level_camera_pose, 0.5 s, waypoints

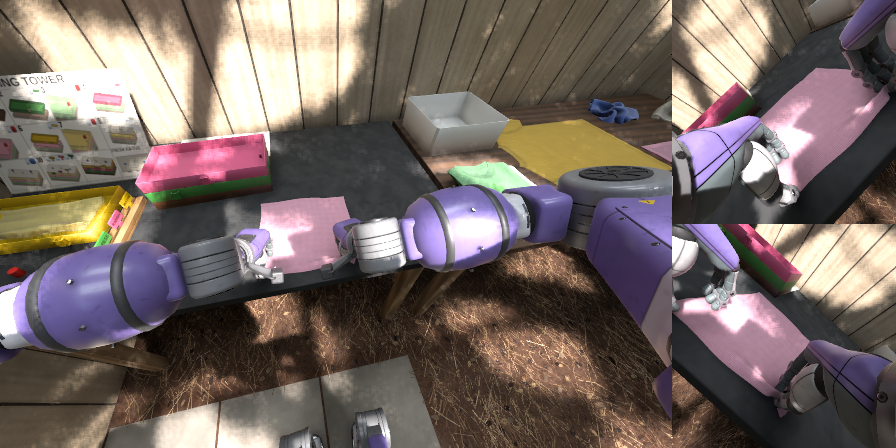R 25 465 281, 6 100 3, -32 -1 95, 0, tips 15 39 125, 21 55 125, 4 47 125, -13 47 122. L -166 464 258, -6 100 3, 2 3 -100, 40, tips 15 -19 125, 21 -74 126, 4 -74 126, -13 -75 122. Base. Camera 481, 0 78 63, 100 0 0
R506616320506600503468499595000t500500500i500500500m500500500r500500500 L459616315494600503502503400040t500500500i500500500m500500500r500500500 B500500500

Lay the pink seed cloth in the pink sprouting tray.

R507617320506600503468499595000t502514495i499494498m500496498 L459617314494600503502503400039t500499500
